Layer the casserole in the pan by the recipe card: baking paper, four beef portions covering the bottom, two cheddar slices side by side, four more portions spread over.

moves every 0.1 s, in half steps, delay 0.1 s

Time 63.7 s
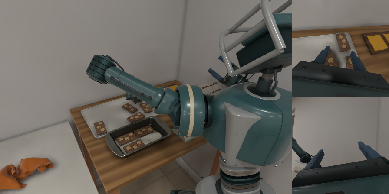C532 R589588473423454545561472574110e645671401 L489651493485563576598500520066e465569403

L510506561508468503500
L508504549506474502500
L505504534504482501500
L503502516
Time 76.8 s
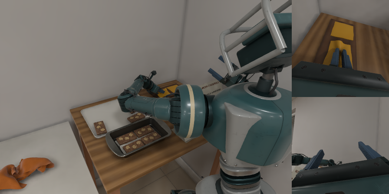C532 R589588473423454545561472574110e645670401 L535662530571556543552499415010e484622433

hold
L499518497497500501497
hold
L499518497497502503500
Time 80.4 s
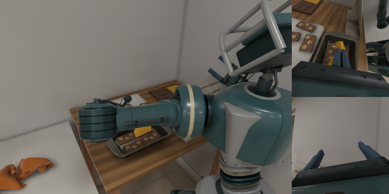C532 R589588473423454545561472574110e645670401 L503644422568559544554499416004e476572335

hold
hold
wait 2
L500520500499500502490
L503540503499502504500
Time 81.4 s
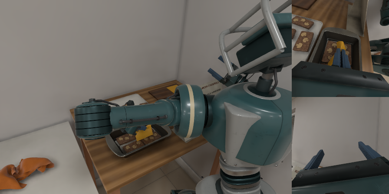C532 R589588473423454545561472574110e645670401 L505653424568560542553500415003e472575339

L521524514
L519524511
L514522507
L506518502
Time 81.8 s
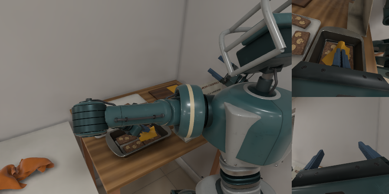C532 R589588473423454545561472574110e645670401 L509658427568560543553500415003e468578344

L500512500499500502500
L500504500499500502523
hold
hold
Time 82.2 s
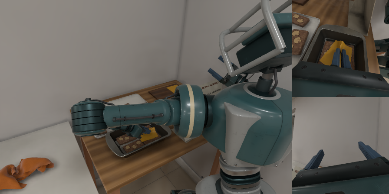C532 R589588473423454545561472574110e645670401 L510660427567561542553500415011e467579346

hold
hold
hold
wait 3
L499472502
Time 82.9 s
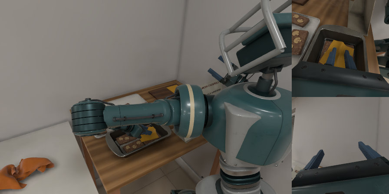C532 R589588473423454545561472574110e645670401 L510660427567561542553500415026e467579346

L500444506
L505436523503500499500
L512444545
L519466572
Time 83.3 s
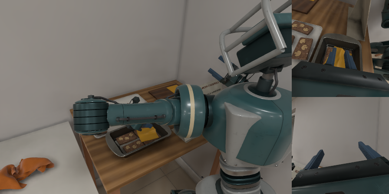C532 R589588473423454545561472574110e645670401 L511649430567560543553500415026e469575343

L526488594
L532500602
L535504604503498499500
L537504600503498499500
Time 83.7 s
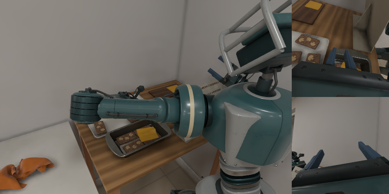C532 R589588473423454545561472574110e645670401 L516646449568560542553500415026e462579358

L539504601
L540506601501500498500
L539508599
L540508597
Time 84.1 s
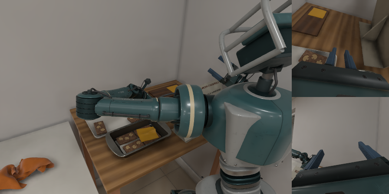C532 R589588473423454545561472574110e645670401 L525647470568559542553499415026e457592379

L540506597e516570593
L540506597e524558593
L541508599e533556592
L540510597e542552591
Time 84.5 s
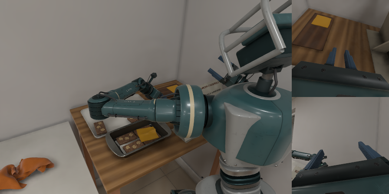C532 R589588473423454545561472574110e645671401 L533648491568559543553499415026e460607399

L540508597e547538589
L539508599502500501500e553528589
L537508598
L538508596
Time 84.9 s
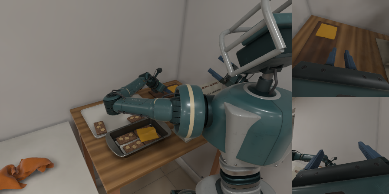C532 R589588473423454545561472574110e645670401 L542650512569559543553499415026e470616419

L538508596
L536508591
L532508583501498503500
L523506566
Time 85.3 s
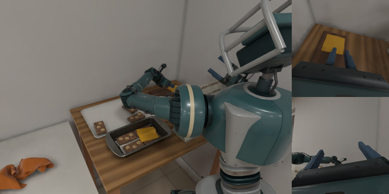C532 R589588473423454545561472574110e645670401 L550651532569559542553499415026e486620436

L516504546
L507502524
L501500509
L499500502502500501500
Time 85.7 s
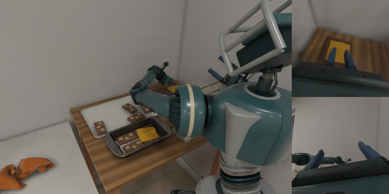C532 R589588473423454545561472574110e645670401 L554651541568559543554499416026e497619444

hold
hold
L512516508498502499500
L526532518
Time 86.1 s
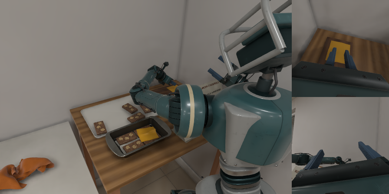C532 R589588473423454545561472574110e645670401 L554652541568559543554500416026e497619444

L533538520498504499500
L528536516500504500500
L518532510
L507528505
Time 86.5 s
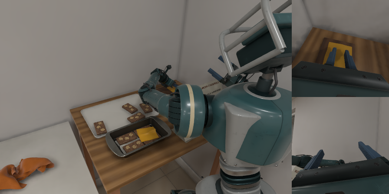C532 R589588473423454545561472574110e645670401 L560659545570559540551498414026e507621448

L502524501
L500522500
L500524500
hold
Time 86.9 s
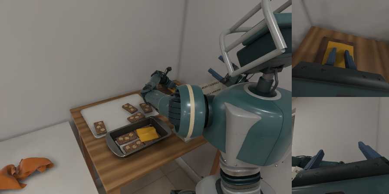C532 R589588473423454545561472574110e645670401 L561662545571557541551499414026e510622449

hold
L501524498497500503494
hold
L500524500496500505494
L498524499
